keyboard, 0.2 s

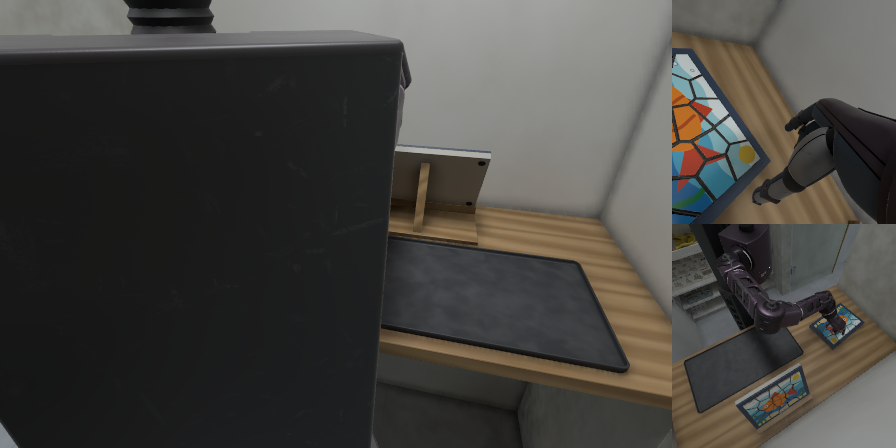R -197 360 858, 0 100 3, -22 -3 97, 52, tips 12 -5 105, 12 83 105, 5 37 60, -8 34 51, -18 33 48. Base. Camera 1307, 0 50 87, 100 0 0

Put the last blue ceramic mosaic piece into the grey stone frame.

> d51 r17 s25 q12 x1 middle 1 0 1 ring 0 0 1
